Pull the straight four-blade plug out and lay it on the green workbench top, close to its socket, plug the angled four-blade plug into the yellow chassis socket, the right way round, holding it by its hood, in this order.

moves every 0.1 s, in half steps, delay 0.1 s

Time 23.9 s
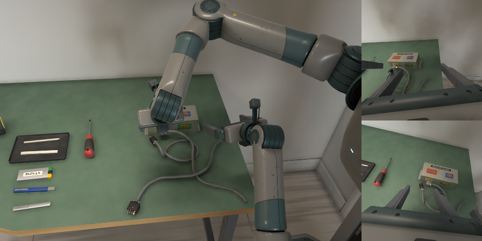C542 R485688450484579559597500526080e527608487 L542685455470553579594500535128e570695331

hold
R501492495503498501500
hold
L503498498
hold
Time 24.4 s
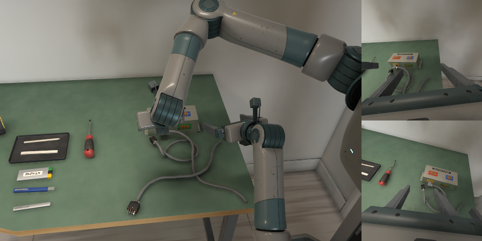C542 R484685448481576562596500528080e525605481 L542684455470553579594500535128e570695331

hold
hold
hold
hold
hold
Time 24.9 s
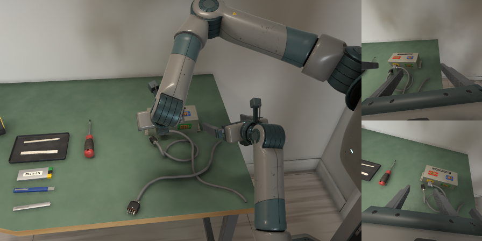C542 R484685448481576562596500528080e525604481 L542684455470553579594500535128e570695331

hold
hold
hold
hold
hold
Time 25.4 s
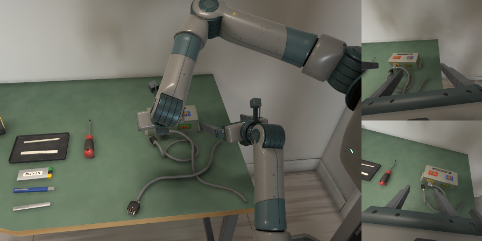C542 R484685448481576562596500528080e525605481 L542684455470553579594500535128e570695331

done
